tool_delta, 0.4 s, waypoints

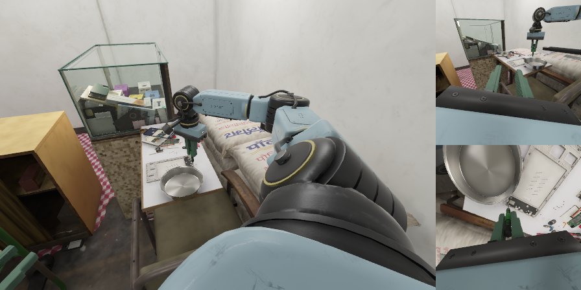R -97 423 565, 0 100 0, -84 0 54, 12. L -363 363 165, 18 0 98, 95 26 -18, 30. Camera 1236, 0 57 82, 100 0 0

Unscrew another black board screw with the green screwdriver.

R500500500501500595488 L500500500500500500500
